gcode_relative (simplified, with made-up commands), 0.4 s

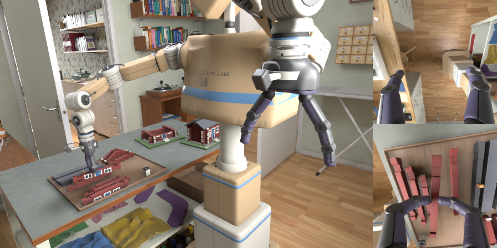R 417 -416 79, 1 0 -100, -19 -98 0, 10, tips 0 -13 130, 0 13 131. L 408 391 398, 0 0 -100, 0 -100 0, 126, tips 0 75 146, 0 -74 147. Base. Camera 809 569 575, -67 -68 -30, -70 71 -5

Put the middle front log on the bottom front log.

T1 G91 G1 X-52.9 Y-19.5 Z5.3 A0.2 B0.3 C-35.6 S0.0
T2 G91 G1 X-0.3 Y-0.1 Z0.2
